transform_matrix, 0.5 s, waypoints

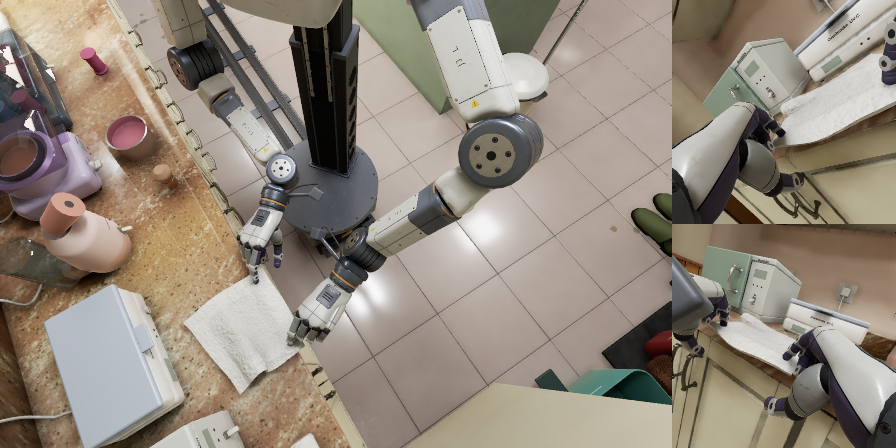R 514 106 -2, 65 24 -72, 76 -24 60, 38, tips 15 11 124, 15 83 126, 6 44 74, -10 40 66, -22 39 59. L 607 229 -3, 58 -18 -80, -76 24 -60, 36, tips 15 -11 124, 15 -81 126, 6 -44 74, -10 -40 66, -22 -39 59. Base. Camera 633 346 817, -31 -15 -94, -36 93 -3
right matrix: 0.026 0.763 0.646 0.514 0.942 -0.236 0.240 0.106 0.335 0.602 -0.725 -0.002; gripper: 0.038; thumb: 0.015 0.011 0.124; index: 0.015 0.083 0.126; middle: 0.006 0.044 0.074; ring: -0.010 0.040 0.066; little: -0.022 0.039 0.059
left matrix: -0.297 -0.762 0.575 0.607 -0.955 0.238 -0.176 0.229 -0.003 -0.602 -0.799 -0.003; gripper: 0.036; thumb: 0.015 -0.011 0.124; index: 0.015 -0.081 0.126; middle: 0.006 -0.044 0.074; ring: -0.010 -0.040 0.066; little: -0.022 -0.039 0.059
base: 0.000 0.000 0.000

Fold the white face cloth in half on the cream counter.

right matrix: 0.026 0.763 0.646 0.519 0.942 -0.236 0.240 0.105 0.335 0.602 -0.724 0.001; gripper: 0.026; thumb: 0.015 0.019 0.124; index: 0.015 0.075 0.126; middle: 0.006 0.044 0.075; ring: -0.010 0.040 0.067; little: -0.021 0.039 0.059
left matrix: -0.296 -0.762 0.576 0.611 -0.955 0.238 -0.176 0.228 -0.003 -0.602 -0.799 0.000; gripper: 0.024; thumb: 0.015 -0.019 0.124; index: 0.015 -0.072 0.126; ring: -0.010 -0.040 0.067
